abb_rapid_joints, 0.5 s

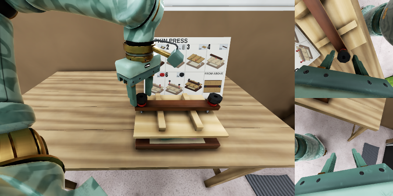R joints 144 101 -83 141 156 -118 20, 363 -341 148, 34 25 -91, 87 -45 20, 50. L joints 168 45 -123 124 160 -98 -3, 416 196 156, -2 0 -100, -99 12 2, 56. Torso joints 140. Base. Head 34 41. Camera 234 47 356, 62 43 -66, 57 -82 0
T_ROB_R: MoveAbsJ [144.2,101.1,-82.8,140.6,155.6,-117.8,20.5], vmax, fine, tool0;
T_ROB_R: g_MoveTo 50.2;
T_ROB_L: MoveAbsJ [168.3,45.0,-122.7,124.5,160.4,-98.2,-2.9], vmax, fine, tool0;
T_ROB_L: g_MoveTo 55.5;
Set_torso [139.6];
Set_base [0.0,0.0,0.0];
Set_head [34.4,41.3];

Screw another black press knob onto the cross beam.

T_ROB_L: MoveAbsJ [168.6,44.9,-123.0,124.7,160.6,-97.9,-1.1], vmax, fine, tool0;
T_ROB_L: g_MoveTo 52.5;
Set_head [34.3,41.3];
